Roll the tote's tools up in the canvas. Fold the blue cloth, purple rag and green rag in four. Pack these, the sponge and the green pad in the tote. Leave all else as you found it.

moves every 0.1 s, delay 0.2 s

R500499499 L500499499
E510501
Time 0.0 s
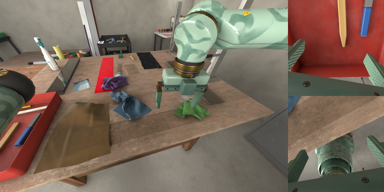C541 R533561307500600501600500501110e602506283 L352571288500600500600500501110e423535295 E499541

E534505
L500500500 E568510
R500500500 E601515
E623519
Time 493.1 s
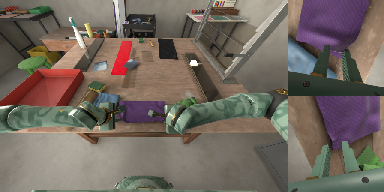C550 R534614307501590543501457590022e606558290 L472614309519588544509543410023e391561276 E500550

R509479503492500500500 L489479501493502501500
R509479503492500500500 L489479501492502500500
R509478503492500500500 L489479501492501500500
R509478503492500500504 L489479501492501500503
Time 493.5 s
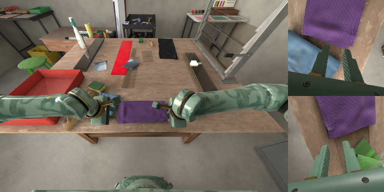C550 R538604307500595532500468595025e610549289 L467605309520592533506532405026e386551275 E500550

R510479503492500499500 L489479501492502500500
R509480503493500499500 L489480501493502500500
R507483503494500500500 L491483501494501501500
R505487502495500500500 L494487500495501501500
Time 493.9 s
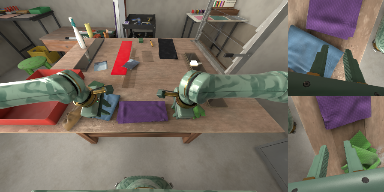C550 R542596308500597523500477597029e613543288 L463597309521595523504523403029e384545273 E500550

R503493501 L497493500
hold
hold
hold
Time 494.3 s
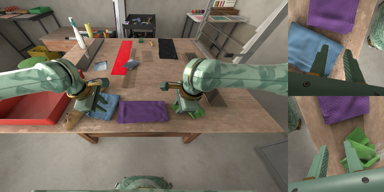C550 R543592309500598517500483598029e614539287 L461593310521596517503517402029e383542273 E500550

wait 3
R501501500
hold
hold
R500499499
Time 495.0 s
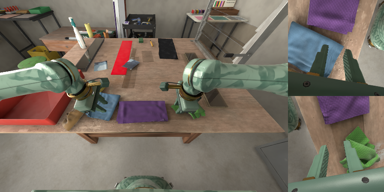C550 R544592309500598517500483598029e615539287 L461593310521596517503517402029e383542273 E500550

hold
R500500499500502500500 L503500501500502500500
R500500500499505500500 L507500505500505501500
R500501500498509501500 L514501511499509503500
R500501500497513501500 L519502517499513505500
R501502500497516501500 L523502520499515506503
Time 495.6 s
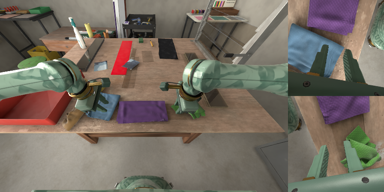C550 R544592309501599517503483599029e614539287 L462593311521596517500517401029e384542274 E500550

R501502499497516501500 L524502521498516506500
R500502499497516502500 L524502521498516506500
R500502499497516502500 L524501520499516505500
R500502499496516501500 L524501520499516505500
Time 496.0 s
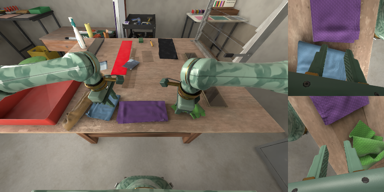C550 R544593309502599512526488596029e613537288 L472594320515598509475513404032e399542289 E500550

R500502499496516501500 L523502521499517505500
R499502500497516502503 L523502521499517506500
R499503499497516502500 L523502521499516506500
R499503499497516501500 L524501520500516505500
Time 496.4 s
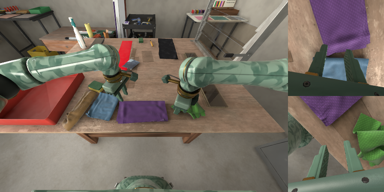C550 R544594309502600507546493589029e613536289 L481595327510599504455508411032e410542295 E500550

R498504499497516501500 L524502518500516505500
R497504499497516502500 L525504515499516505500
R497505500498517502500 L526505511499517504500
R496505500499517502500 L528506506500517502500
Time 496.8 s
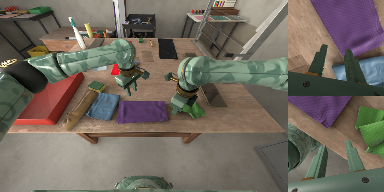C550 R543596309501600502565498576032e612535289 L491596336503600501435502424032e426542301 E500550

R495506500500517502500 L528507502500517501500
R495506500500517502500 L529508499500517501500
R495507500500517501500e497506502 L530508498499517501500
R494507500501517501500 L530508499499517501500
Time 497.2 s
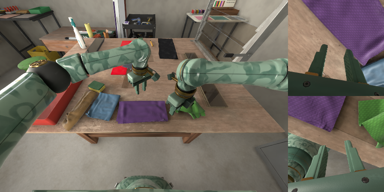C550 R541598309498600500582501558032e612536289 L502599339498600498418498442032e441544303 E500550

R494508501501517502500 L529508499499517501500
R494508501500517502500 L529508498500517500500
R494508500500518502500 L530508498500517500500
R495507500501517502500 L530508498500517501500
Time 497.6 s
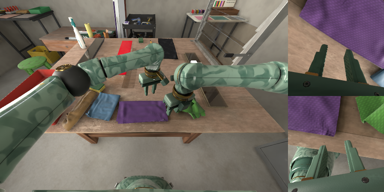C550 R539601310496600501593503536032e610538290 L514602339496600497407495464032e455547302 E500550

R496507500500517502500 L528508499499517501500
R497511500500515502500 L526512499499515501500
R496518500500512501500 L523518499500512501500
R498522500501507501500 L518521499501507500500
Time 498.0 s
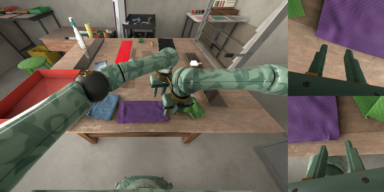C550 R537605310494600503599506511032e609539291 L526606338494600496401494488032e471549299 E500550

R501521500 L510521499
R502515499 L503516500e507502496
R501507499500500500500
hold
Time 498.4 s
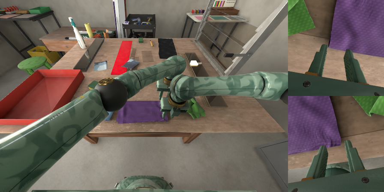C550 R536613310493600504600507500032e609544291 L534614338493600496400493500032e483552292 E500550

hold
hold
hold
hold
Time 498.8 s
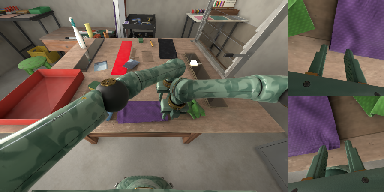C550 R537615310493600504600507499032e609545290 L534616338493600497400493500032e484551292 E500550

R500499500
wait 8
R499502499 L500502499
R498504500 L500505499500501499500
R497507500 L499508499501501499500
R496509500 L499509499501501499500
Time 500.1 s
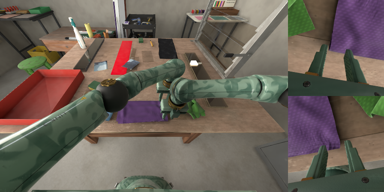C550 R536616310493600504600507500032e609546291 L534617338494600497400494500032e483552292 E500550

R497508499 L499508498501500499500
R498506499 L500506498
L499503499500500499500
hold
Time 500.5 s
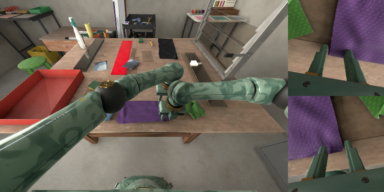C550 R535619310493600504600507500032e607548291 L534620337495600498400495500032e481554293 E500550

L500499500
R500499500
hold
hold
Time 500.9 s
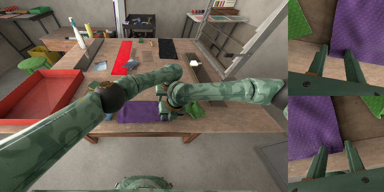C550 R535620310493600504600507500032e607548291 L534621337496600498400496501032e481554293 E500550

R499501500 L500501499
R499502500 L500502499
R500503500 L500503499
R500503499 L500503500
R500503499 L500503500
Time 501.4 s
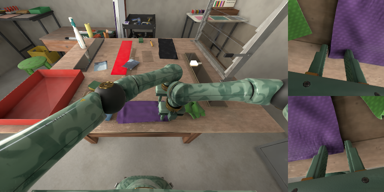C550 R535620311493600504600507500032e607549291 L534621337496600498400496501032e481555293 E500550

hold
L500504500
R500503499499500500494 L499503500500500500495
R498503499 L498503500
R497503499500500501490 L497503500500500500494
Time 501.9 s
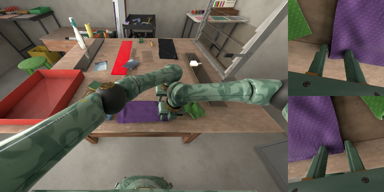C550 R535621311493600504600507500032e607549291 L534622338496600498400496501032e482555293 E500550

R495502499500500501500 L496503500
R495502500500500500490 L496503500500500500493
R495502500499500500490 L495503500
R496503500499500500496 L496503500500499500496
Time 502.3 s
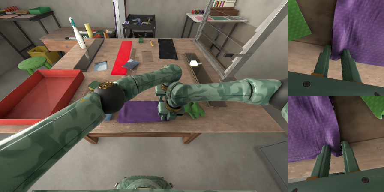C550 R535621311493600504600507500022e606549292 L533622338496600498400496501021e480555294 E500550

R497502500 L496503500
R497502500500500500494 L496503501500500500494
R496503500 L495503501500500500494
R496503499 L495503501500500500495
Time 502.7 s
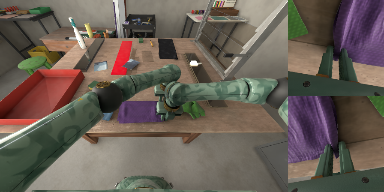C550 R533620311493600503600507499012e605549293 L532622337496600498400496501012e478556295 E500550

R497502499500500500495 L496503500500500500495
L497503500500500500495
hold
R500503500
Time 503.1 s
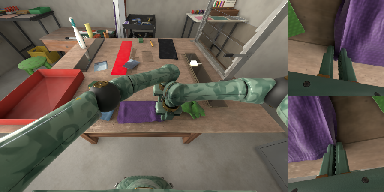C550 R532620311493600504600507499002e604549293 L530621337496600498400496501010e476556295 E500550

hold
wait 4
R499500499 L498500500
R499497499 L498497500
R498492500 L497492500
